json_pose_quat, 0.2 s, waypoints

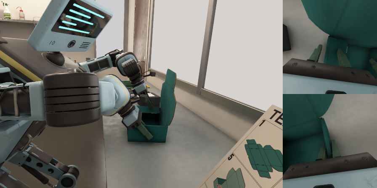R 555 -113 33, 67 -4 -74, -6 -100 0, 14. L 573 106 85, 51 -2 -86, -4 -100 0, 50. Base. Camera 497 -709 351, 3 97 -25, 100 -2 5
{"right": {"position": [0.555, -0.113, 0.033], "rotation": [0.012, 0.932, -0.025, 0.360], "gripper": 0.014}, "left": {"position": [0.573, 0.106, 0.085], "rotation": [0.006, 0.964, -0.021, 0.265], "gripper": 0.050}, "base": [0.000, 0.000, 0.000]}

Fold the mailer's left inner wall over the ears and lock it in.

{"right": {"position": [0.555, -0.113, 0.031], "rotation": [0.012, 0.932, -0.025, 0.362]}, "left": {"position": [0.572, 0.106, 0.081], "rotation": [0.008, 0.967, -0.011, 0.256]}}
